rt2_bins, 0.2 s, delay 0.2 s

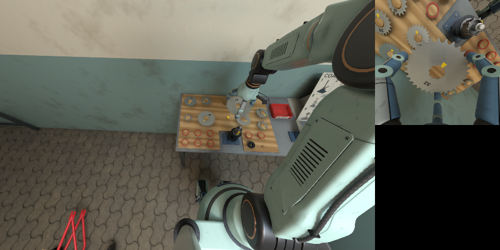R 440 -42 975, 1 0 -100, -23 97 0, 124, tips 0 -71 147, 60 35 147, -60 35 147. Base. Camera 36 212 1509, 46 2 -89, 4 -100 0

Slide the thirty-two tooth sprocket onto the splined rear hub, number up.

0 95 128 122 128 128 117 59 128 128 128 128 128 128 128 128 128 128 128 128
